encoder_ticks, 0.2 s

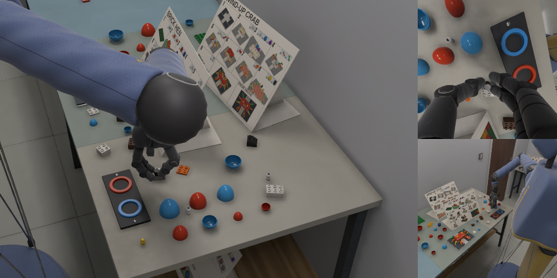R joints 85 83 -117 133 -66 -22 7, 396 -474 871, 1 0 -100, -62 78 -1, 7, tips 0 -16 176, 15 12 177, -15 16 178. Torso joints 821. Base. Camera -355 -1361 1999, 55 51 -66, 68 -73 1
3015,2998,717,3565,1299,1793,2126,7,0,-16,176,15,12,177,-15,16,178,821,0,0,2048

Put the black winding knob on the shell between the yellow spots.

3041,2935,733,3597,1248,1810,2233,5,0,-15,176,15,12,177,-15,14,177,820,0,0,2048
